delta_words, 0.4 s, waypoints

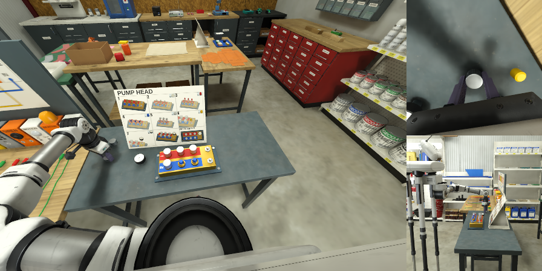R -477 586 355, -1 100 1, -94 -1 34, 34. Base. Head -7 50. Camera 606, 0 76 65, 100 0 0

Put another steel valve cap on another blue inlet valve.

R right 1 up 9 close 11 B500499500
